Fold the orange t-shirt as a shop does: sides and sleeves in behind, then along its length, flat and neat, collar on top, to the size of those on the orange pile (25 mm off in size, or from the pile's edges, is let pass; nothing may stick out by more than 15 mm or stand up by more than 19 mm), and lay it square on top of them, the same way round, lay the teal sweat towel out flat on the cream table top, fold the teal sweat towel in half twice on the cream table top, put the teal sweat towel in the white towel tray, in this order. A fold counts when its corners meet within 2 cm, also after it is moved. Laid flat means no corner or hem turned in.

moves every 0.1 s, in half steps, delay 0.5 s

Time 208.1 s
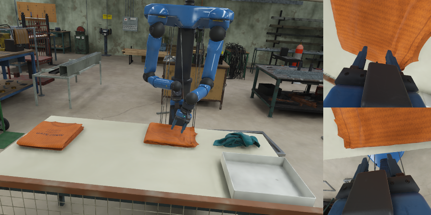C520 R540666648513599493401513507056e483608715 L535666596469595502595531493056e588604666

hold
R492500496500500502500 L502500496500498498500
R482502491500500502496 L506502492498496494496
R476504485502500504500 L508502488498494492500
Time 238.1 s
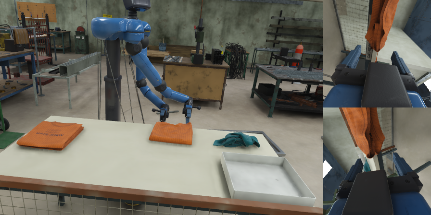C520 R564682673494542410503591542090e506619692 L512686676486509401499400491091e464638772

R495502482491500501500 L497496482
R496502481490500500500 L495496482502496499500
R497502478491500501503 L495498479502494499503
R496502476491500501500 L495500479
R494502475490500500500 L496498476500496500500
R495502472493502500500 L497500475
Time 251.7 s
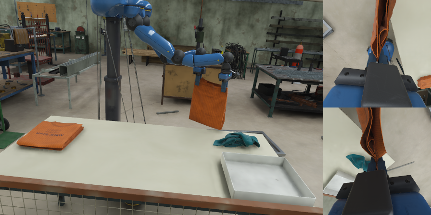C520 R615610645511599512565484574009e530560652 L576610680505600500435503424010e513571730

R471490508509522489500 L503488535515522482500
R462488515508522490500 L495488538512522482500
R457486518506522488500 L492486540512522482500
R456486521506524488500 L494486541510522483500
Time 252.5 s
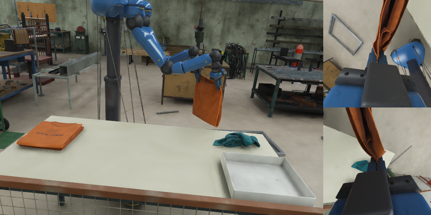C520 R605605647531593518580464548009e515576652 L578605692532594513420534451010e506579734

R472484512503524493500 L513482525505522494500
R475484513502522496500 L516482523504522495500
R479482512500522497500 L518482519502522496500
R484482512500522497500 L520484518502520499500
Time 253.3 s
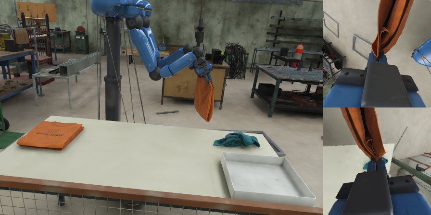C520 R590598654548587508586451513008e496590659 L582598705550586506415551486010e498587744

R491486509500516500500 L519484509502516499500
R495490506500510500500 L511490505
hold
hold
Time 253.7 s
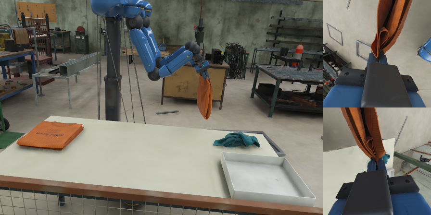C520 R588595656549587501587451502008e494591661 L586595708550587501413550497010e501587746

R499500498
hold
hold
hold
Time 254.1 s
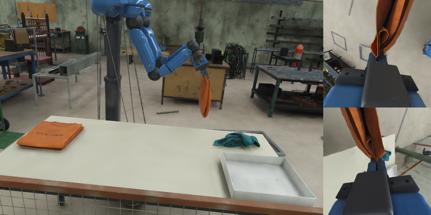C520 R586592658550587497586450494008e494591663 L590592710550586497414550505010e504586747

hold
hold
hold
hold
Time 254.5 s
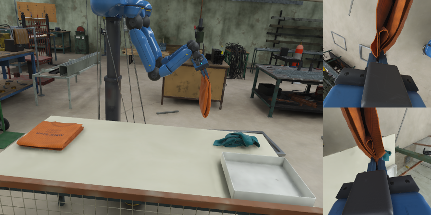C520 R586592657550587497586450494008e494591663 L590592709550586497414550505010e503586747

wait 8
B500500498
B499499492
B498499485
B497499478
B496498472
B496497466
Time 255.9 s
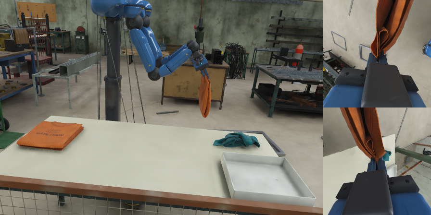C520 R586592657550587497586450494008e494591662 L590592709550586497414550505010e504586747

B495497459
B494497453
B494497448
B493497443
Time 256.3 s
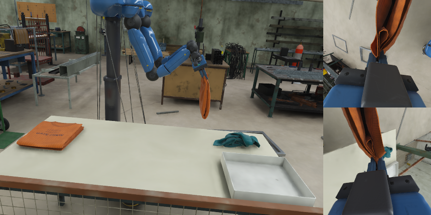C520 R581592648549587494586450488008e489591659 L588592700550586494414550511010e504586742

B492496438
B492496434
B492496430
B491496426
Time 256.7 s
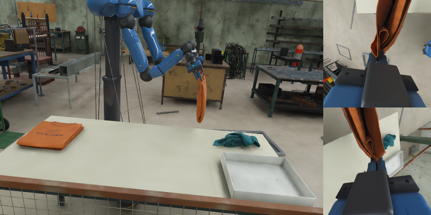C520 R569593630548587488584450478008e481591653 L582592681549586488416550521010e504586735

B490495424
B490495421
B490495420
B490495418
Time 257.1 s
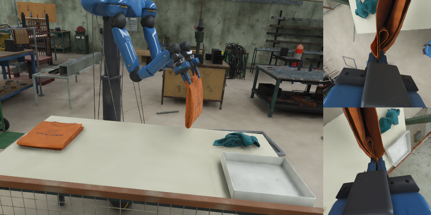C520 R542592602545587478577450460008e459591644 L566592649545586477423550539010e501586717

B489495417
B489495416
B490495417
B490496418
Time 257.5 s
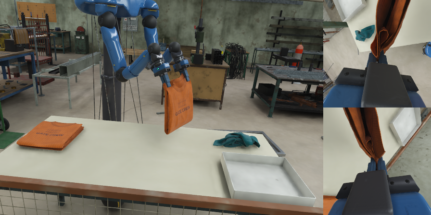C520 R506593580538587468565450443008e436591640 L540592619538586467434550556010e494586701

B490496419
B490495421
B490495423
B491496426
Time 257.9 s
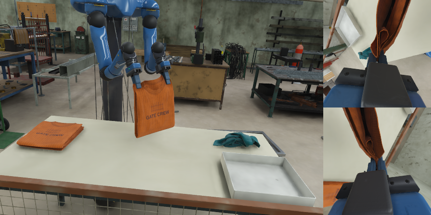C520 R463592566528587459549450428008e411591642 L507592595529586459451550571010e483586686

B491496430
B492496435
B492496438
L503498501 B493496443
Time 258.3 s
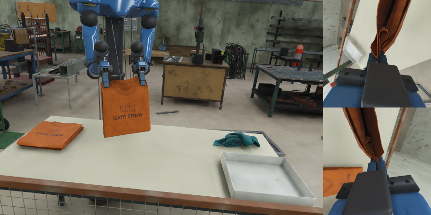C520 R421592563518587453530450419008e388591650 L470592581518586453470550581010e469586675

B494497448
B495497454
B495498460
B496498466
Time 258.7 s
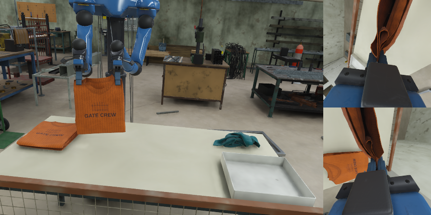C520 R385592569508587451512450414008e371591660 L437592577508586450487550585010e456586669

B497498472
B498498479
B498499485
B499500492
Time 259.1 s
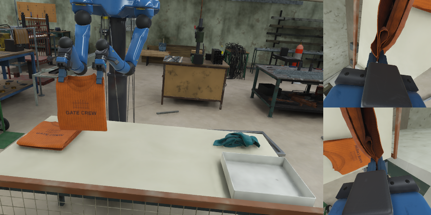C520 R361592577501587450500450413008e361591670 L414592578500586450499550586010e445586666

B501497498
B505486500
B510472500
B514459500
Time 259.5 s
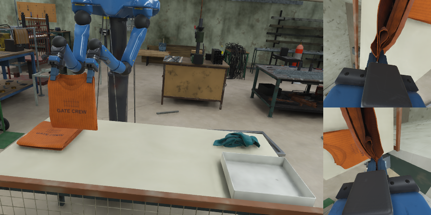C520 R350592583497587450494450414008e356591675 L403592579497586450505550586010e440586665

B517452500
B518450500
B516455500
B512466500
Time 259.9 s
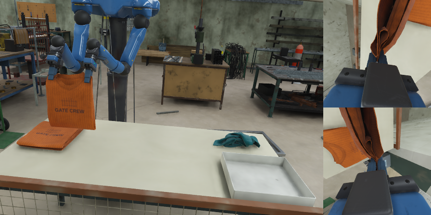C520 R348592582496587450494450414008e354591675 L400592579496586450505551586010e438586664

B506482500
hold
hold
hold
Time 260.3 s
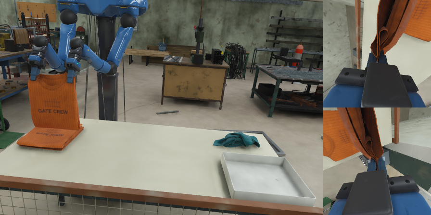C520 R324593576497587450493450414008e334591669 L376592572497586450506550586010e418586659

hold
hold
hold
hold
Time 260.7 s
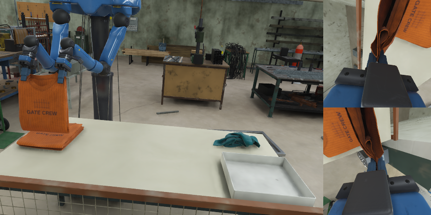C520 R318592574497587450493450414008e324591666 L370592570497586450506550586010e408585656

hold
hold
hold
hold
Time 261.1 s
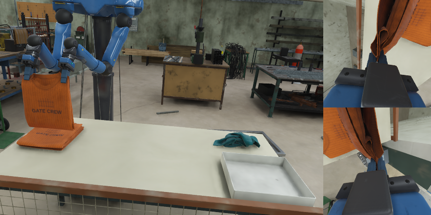C520 R318593574497587450493450414008e324591666 L370592570497586450506550586010e408586656

hold
hold
E506500
E529497
